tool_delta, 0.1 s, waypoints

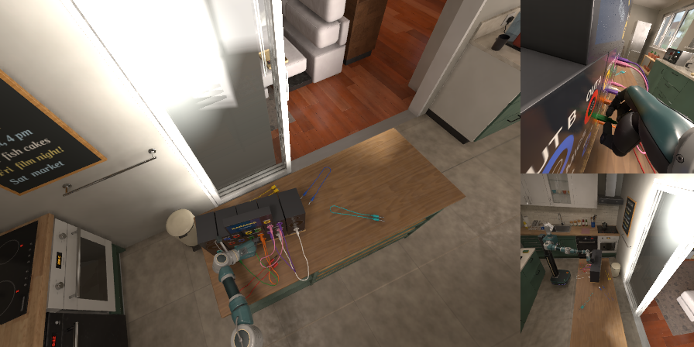R -217 1225 351, 15 85 51, 94 -28 20, 4, tips 14 33 106, 18 59 109, 6 45 63, -11 43 56, -22 42 51. Base. Camera 2213, -12 84 53, 99 14 0

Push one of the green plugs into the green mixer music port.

R492502479501500499511t501493501i499510499m500498507r500499503l500499503 B500500500
